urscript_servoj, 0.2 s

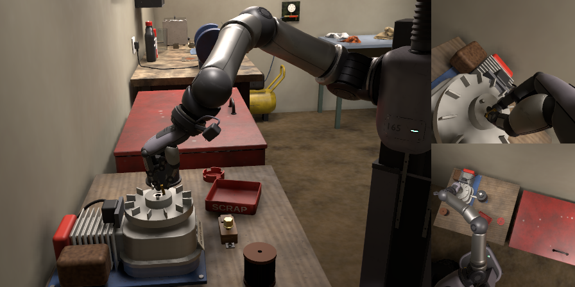R joints 128 35 39 81 86 66 -92, 613 -264 158, 0 0 -100, 68 -73 0, 0, tips 13 33 104, 14 46 106, 5 38 54, -8 36 48. Torso joints 726. Base. Camera 1072 286 502, -70 -63 -35, -66 75 -3
servoj([2.2336, 0.6091, 0.6808, 1.4150, 1.5083, 1.1500, -1.6005])
rq_move(255)
set_thumb([0.013, 0.033, 0.104])
set_index([0.014, 0.046, 0.106])
set_middle([0.005, 0.038, 0.054])
set_ring([-0.008, 0.036, 0.048])
set_torso([0.726])
set_base([0.000, 0.000, 0.0000])

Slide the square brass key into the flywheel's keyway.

servoj([2.2279, 0.6105, 0.6774, 1.4181, 1.5026, 1.1432, -1.5939])
set_thumb([0.015, 0.039, 0.101])
set_index([0.015, 0.038, 0.104])
set_base([0.000, 0.000, 0.0003])
